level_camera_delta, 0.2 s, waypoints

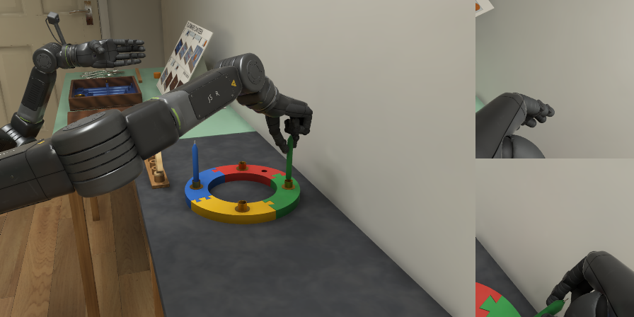R 107 337 901, 17 98 14, 78 -22 59, 2, tips 15 35 124, 16 58 126, 7 45 63, -10 43 56, -22 42 50. L -300 183 1205, 72 -9 -69, -69 1 -72, 96, tips 15 12 123, 21 -106 124, 4 -106 125, -13 -107 122, -28 -104 102. Camera 1255, 0 38 93, 100 0 0

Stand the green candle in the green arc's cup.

R500506500500500500498t501509498i501493497r500500500l500500500 L500500500500500500500
